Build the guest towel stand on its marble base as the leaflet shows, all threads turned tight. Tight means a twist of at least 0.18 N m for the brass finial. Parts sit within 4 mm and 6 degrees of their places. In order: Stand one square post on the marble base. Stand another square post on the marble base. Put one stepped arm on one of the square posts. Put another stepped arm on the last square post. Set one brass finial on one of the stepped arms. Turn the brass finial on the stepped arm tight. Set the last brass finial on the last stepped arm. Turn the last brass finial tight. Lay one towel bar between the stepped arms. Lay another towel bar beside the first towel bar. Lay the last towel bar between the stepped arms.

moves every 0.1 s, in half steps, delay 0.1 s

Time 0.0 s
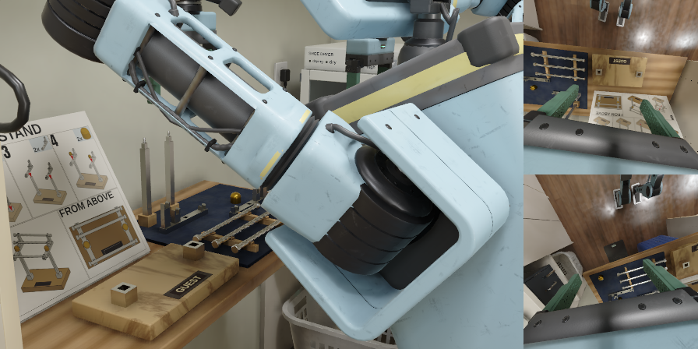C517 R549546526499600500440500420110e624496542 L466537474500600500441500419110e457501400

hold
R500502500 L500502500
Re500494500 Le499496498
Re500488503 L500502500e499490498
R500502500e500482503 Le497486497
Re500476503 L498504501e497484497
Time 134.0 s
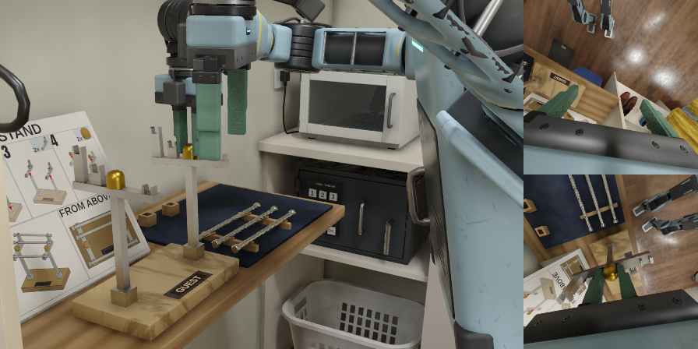C517 R467560489501600499577498436025e516521548 L488537397500600500483500401110e505483322

R502502499502602496500
R500502500502602496500
R500502500500604497500
R500502500500604497500e501496502
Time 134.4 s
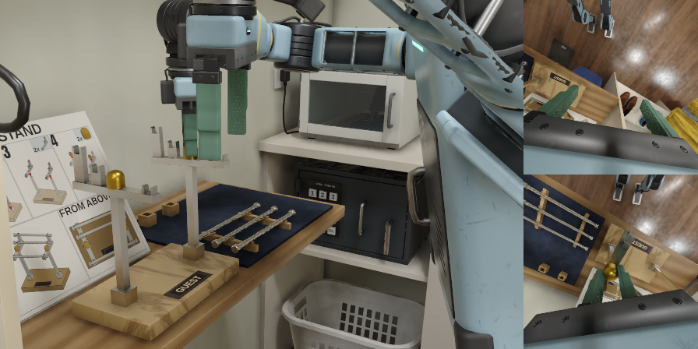C517 R467560489502600499511499401025e516521547 L488537397500600500483500401110e505483322

R500502500500604497500
R499502498502604499500
R499502498502604499500
R499502498502604499500
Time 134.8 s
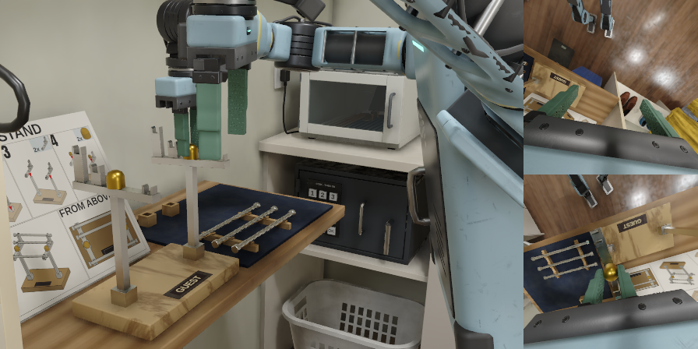C517 R468560489502600499437500422025e516520547 L488537397500600500483500401110e505483322

R500502500502596499500e501496502
R500502500502558499500
R500502500500520500500
hold
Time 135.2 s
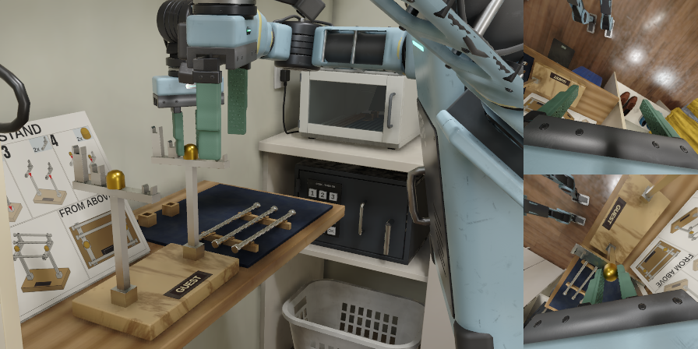C517 R468561489502600499406501466025e516520547 L488537397500600500483500401110e505483322

hold
R500502500500500500510
R500502500500500500508
hold
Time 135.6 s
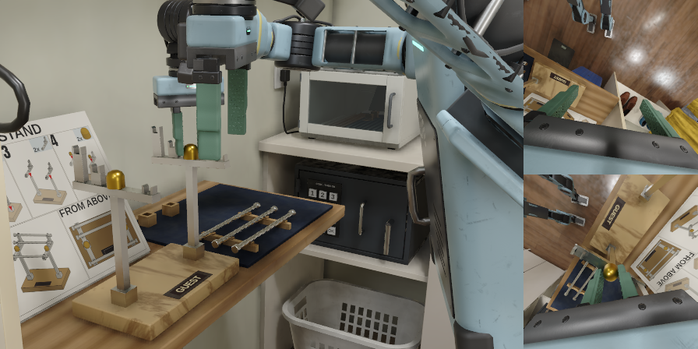C517 R468561489502600499405501468034e516520547 L488537397500600500483500401110e505483322

hold
R499494498500496500500
R497468500500482500500
R498446501498464501500
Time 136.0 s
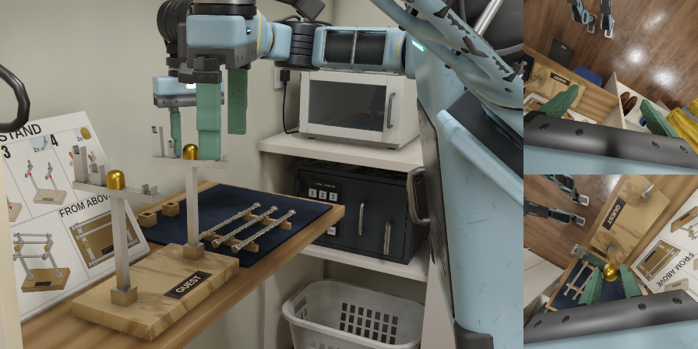C517 R468560489502600499406501465033e516520547 L488537397500600500483500401110e505483322

R498460501498436501500
R498488501498410501500
R500500500498396501500
R500500500498394501500e500498500
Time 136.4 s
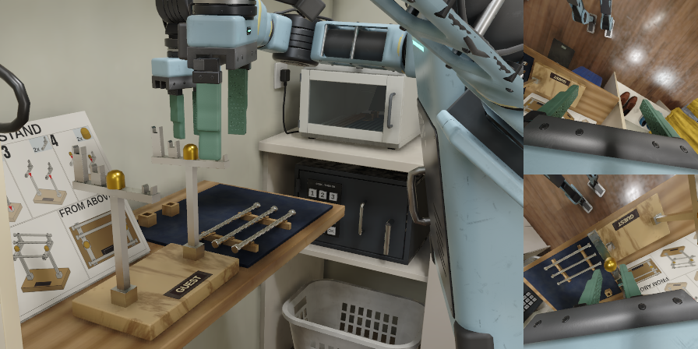C517 R467553489502600499438500421033e516517547 L488537397500600500483500401110e505483322

R500500500498394501500
R500500500497394503500
R500502500497394503500e503484503
R500502500498394501500
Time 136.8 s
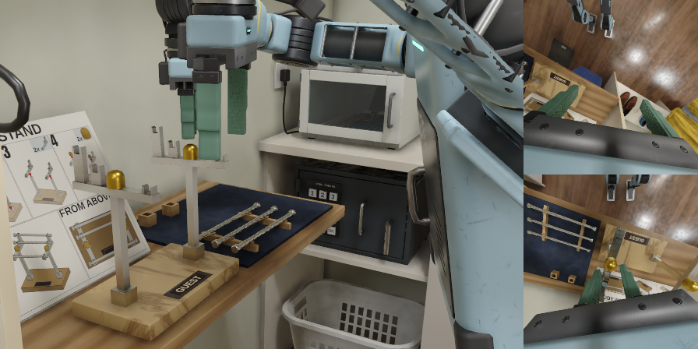C517 R467553489502600498513498401033e516517546 L488537397500600500483500401110e505483322

R500498500498396501500e501490502
R500500500497396503500
R498500501497394503500
R500500500498392501500
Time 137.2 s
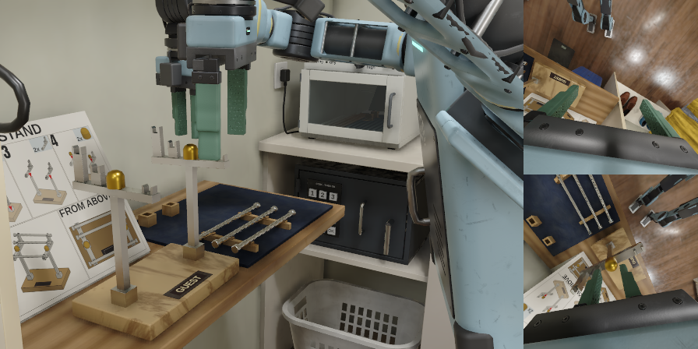C517 R467553489502600498580498440033e516515547 L488537397500600500483500401110e505483322

R500500500498394501500e500500500
R500500500497396503500
R500500500497394503500
R500500500498396501500
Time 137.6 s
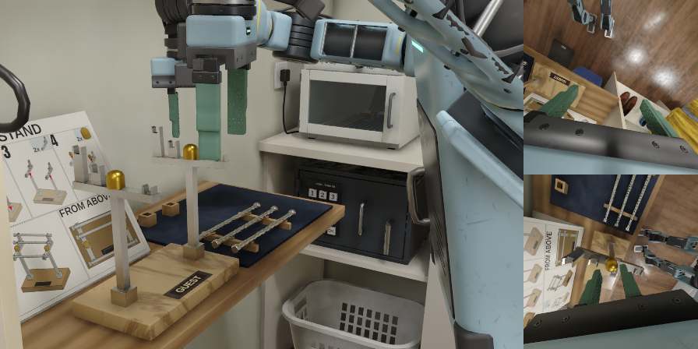C517 R467553489502600498599499515033e516516547 L488537397500600500483500401110e505483322

R500502500498394501500e500500500
R500500500497394503500
R500500500497396503500
R500502500497396503500
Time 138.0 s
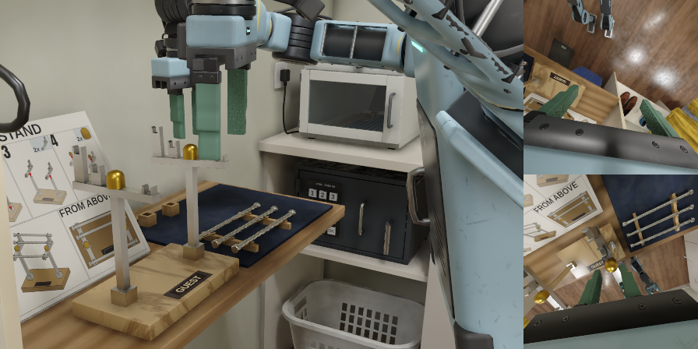C517 R467553489502600499558500581033e516516547 L488537397500600500483500401110e505483322

R500500500497394503500
R500504500497400503500e501500502
R502530499498422501500
R503552500498450501500
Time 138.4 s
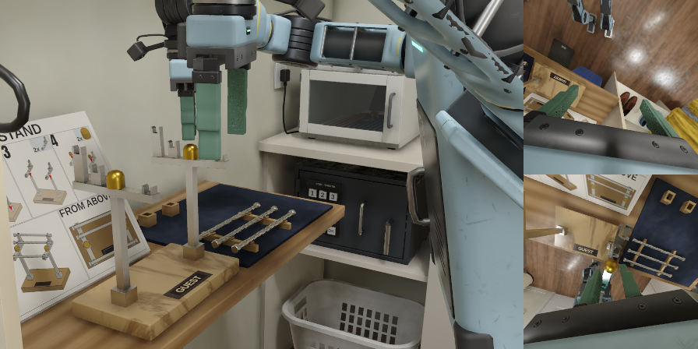C517 R467554489502600498487502599033e516518547 L488537397500600500483500401110e505483322

R503540500500476500500
R500514500
hold
R500500500500500500467
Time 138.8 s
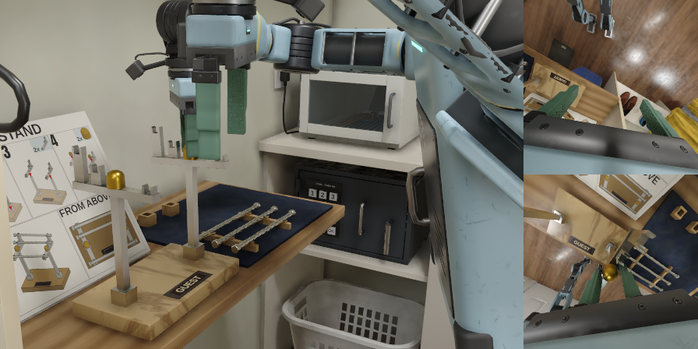C517 R468561489502600499471502596033e516521547 L488537397500600500483500401110e505483322

hold
hold
R500500500
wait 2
R500500500500542500500
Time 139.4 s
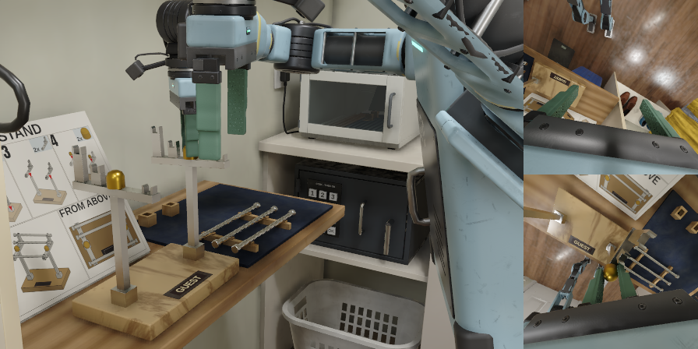C517 R468561489502600499471502596025e516521547 L488537397500600500483500401110e505483322

R500500500502586499500
R500500500503602497500e500496500
R500500500503602497500
R500500500503604497500
